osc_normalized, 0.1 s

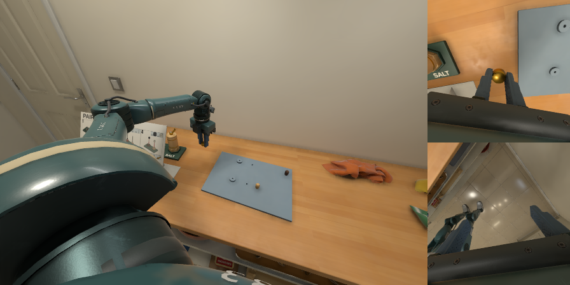R 390 -546 1254, 0 0 -100, 0 -100 0, 110. L 449 518 1008, 1 0 -100, 10 -99 0, 24. Base. Head 47 37. Camera 89 64 1445, 55 58 -60, 73 -68 0

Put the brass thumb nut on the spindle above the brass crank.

[0.000, 0.000, 0.000, 0.000, 0.000, 0.000, -1.00, -0.061, 0.133, 0.043, 0.000, -0.002, 0.081, 0.71, 0.000, 0.000, 0.000, 0.000, 0.000]
